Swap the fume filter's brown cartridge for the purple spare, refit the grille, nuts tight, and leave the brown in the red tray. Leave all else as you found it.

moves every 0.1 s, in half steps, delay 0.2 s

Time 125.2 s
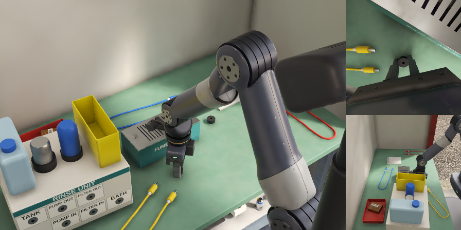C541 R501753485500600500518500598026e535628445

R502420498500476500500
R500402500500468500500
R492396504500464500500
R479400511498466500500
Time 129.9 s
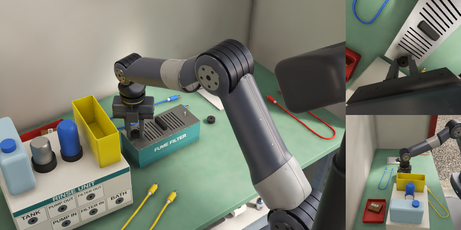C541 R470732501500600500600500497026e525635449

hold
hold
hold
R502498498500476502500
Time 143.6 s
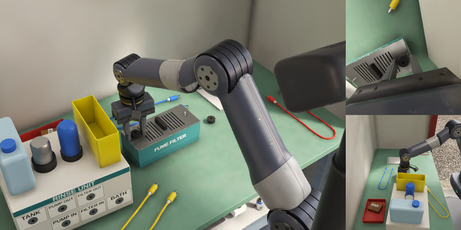C541 R470733501501600500411501454030e525635449

R502498500500506502500
R502498500500544500500
R502498500500586500500
R502498500500604500500
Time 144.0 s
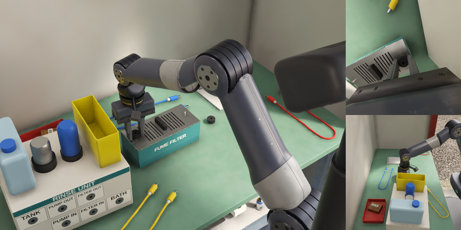C541 R470733501500600500409500459026e525635449

R502498500500608500500
R502498500502608500500
R502498500502608498500
R502498500500608500500
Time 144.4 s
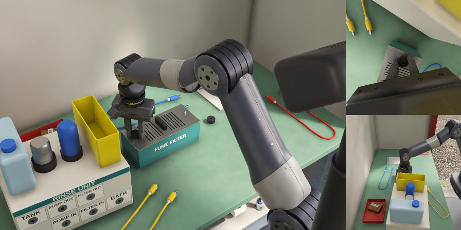C541 R470733501500600499406500535026e525635449

R502498500500606500500
R500498500500608498500
R500498500500608498500
R500498500500608500500
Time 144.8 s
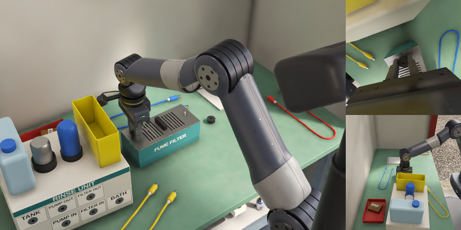C541 R470733501500600500460500592026e525635449

R500498500500608500500
R500498500500610500500
R502498500500608500500
R502498500502608500500
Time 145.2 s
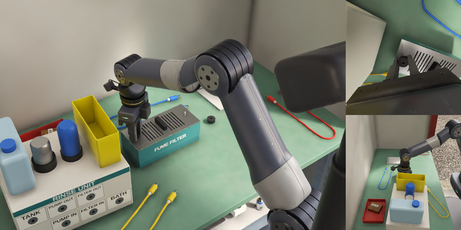C541 R470733501500600500540500592025e525635449

R502498500502608500500
R502498500500606498500
R502498500500600498500
R502498500502564500500
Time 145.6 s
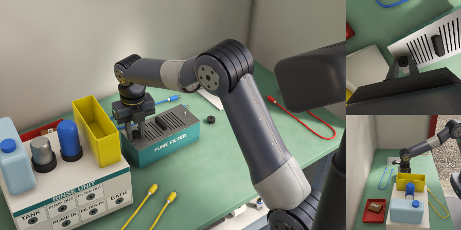C541 R470733501500600500594500534025e525635448

R502498500502524500500
hold
hold
R502498500500500500511
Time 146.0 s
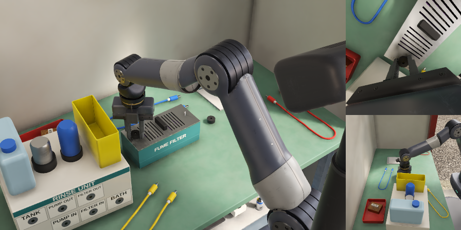C541 R470733501500600500600500496025e525635449

hold
hold
hold
R502500498500492500500
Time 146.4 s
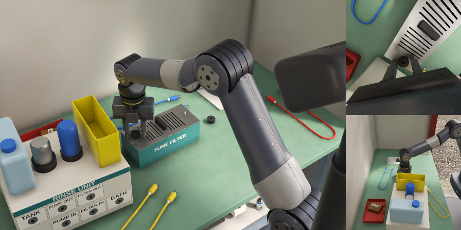C541 R470733501500600500600500496036e525635449

R502500498500454500500
R502498500500414500500
R502498500500396500500
R502498500500392502500
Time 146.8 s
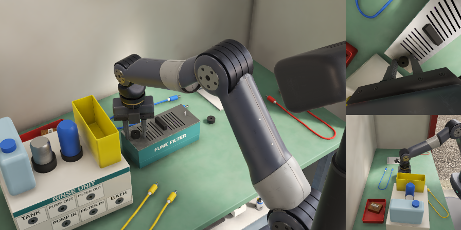C541 R470733501500600500598500519036e525635449

R500498498500394502500
R502498498500392500500
R502498498500390500500
R502498500500394500500
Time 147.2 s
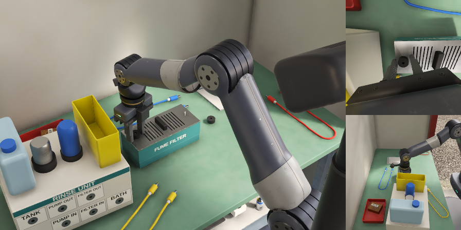C541 R470733501500600500554500584036e525635449

R502498500500392500500
R502500500500392500500
R502498498498392502500
R502498498498392502500
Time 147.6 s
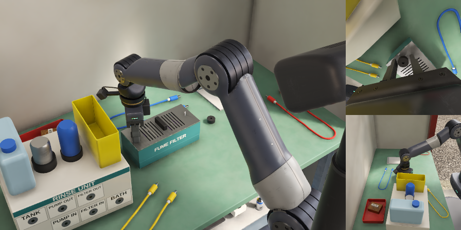C541 R470733501500600500475500597036e525635449

R502498500500392500500
R502498500500390500500
R500498500500392502500
R502498500500392502500
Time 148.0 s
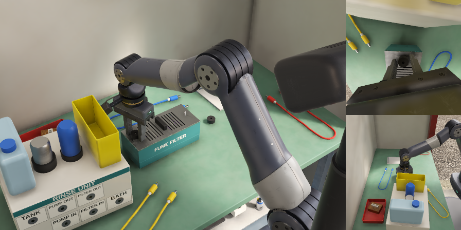C541 R470733501501600499413501549036e525635449

R502498498500392500500
R502498498500398500500
R502500500500438502500
R502498500500478502500
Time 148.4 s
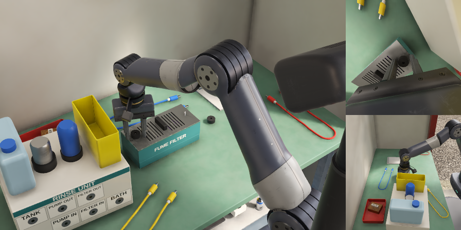C541 R470733501501600500405501470036e525635449

hold
hold
R502500500500502500464
hold
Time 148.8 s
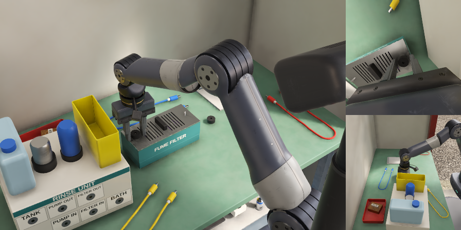C541 R470733501500600500412500453036e525635449

hold
hold
R502498498500508500500
R502498498500544500500
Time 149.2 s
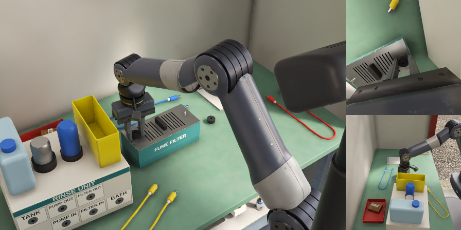C541 R470733501500600500412500453026e525635449

R502498498500586498500
R502498498500604498500
R502498498500606498500
R502498498500606498500
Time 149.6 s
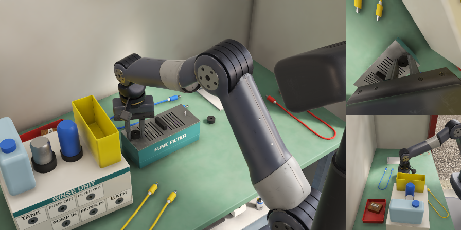C541 R470733501500600499400500495026e525635449

R502498500500608498500
R502498500500610498500
R500498500500608498500
R500498500500608498500
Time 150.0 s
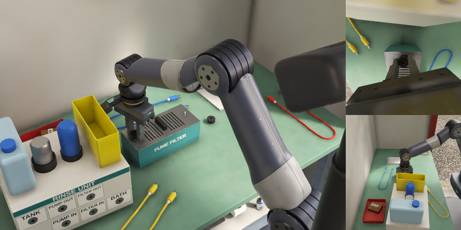C541 R470733501499600500427500569026e525635449

R500498500500608498500
R500498500500610500500
R500498500500608500500
R500498500500606500500
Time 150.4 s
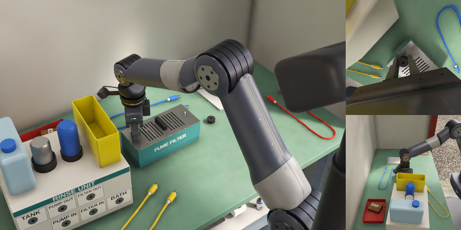C541 R471733501500600500501500600026e525635449

R500498500502606500500
R500498500502608500500
R500500500502608500500
R500500502502608498500
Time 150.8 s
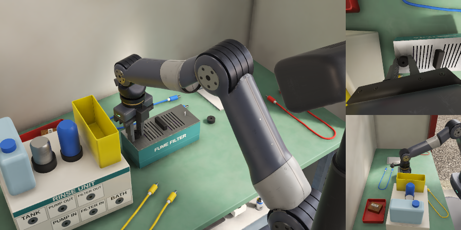C541 R471733501500600500573500569026e525635449

R502500502500602498500
R502500502500564500500
hold
hold
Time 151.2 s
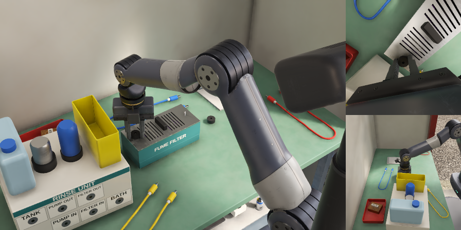C541 R470733501500600500600500500026e525635449

hold
R502498502500500500510
hold
R502500500
hold
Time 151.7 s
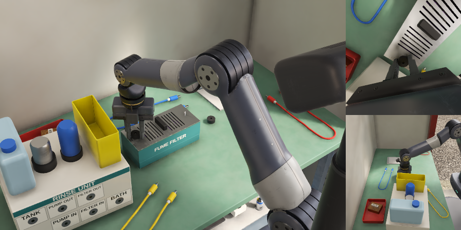C541 R470733501500600500600500496030e525635449

R502498498500476500500
R502498498500432500500
R502498500500402500500
R502498500500394500500
